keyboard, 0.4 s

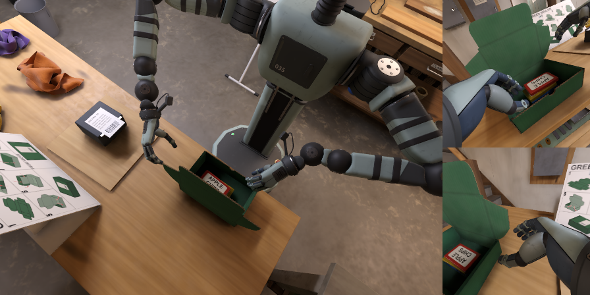R -101 665 302, 65 62 -43, -55 0 -83, 57, tips 13 5 104, 18 74 105, 3 74 105, -11 75 102. L 178 691 242, -50 84 18, 62 21 76, 22, tips 12 -22 104, 17 -56 105, 4 -56 105, -10 -57 102. Base. Camera 805, 10 89 44, 99 -11 0

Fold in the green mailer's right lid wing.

R> a1 L> a17 f39 w11 i2 q4 j2
